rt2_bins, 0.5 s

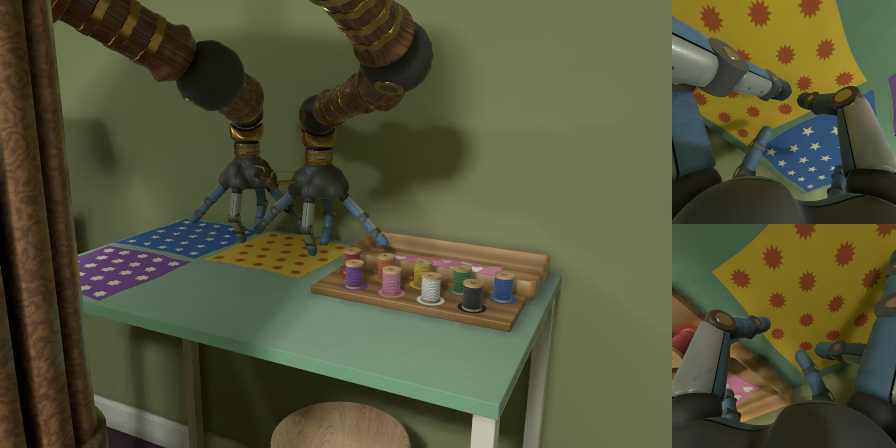R 774 34 819, 0 0 -100, 99 15 0, 60, tips 0 -40 179, 146 0 158, 0 39 179, -146 0 158. L 781 222 819, 0 0 -100, -99 -15 0, 59, tips 0 39 179, 146 0 158, 0 -40 179, -146 0 158. Base. Camera -404 -599 1232, 86 43 -27, 45 -89 0

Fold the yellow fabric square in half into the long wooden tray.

0 126 129 114 128 127 126 177 128 128 128 128 128 128 128 128 128 128 128 128 129 128 115 128 128 128 177 128 128 128 128 128 128 128 128 128 128 128 128 128 128 128
